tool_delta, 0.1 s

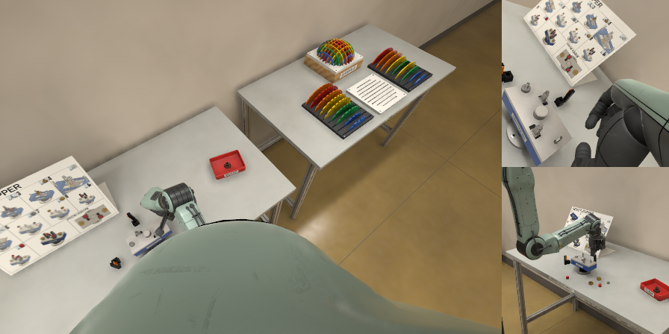R -330 846 327, -2 100 1, -90 -2 44, 13, tips 22 34 129, 23 79 130, 8 53 90, -13 48 79. Base. Camera 988, 0 85 53, 100 0 0

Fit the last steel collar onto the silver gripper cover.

R452478501501499500499t500499500i500500500m500500500r500500500 B500500500
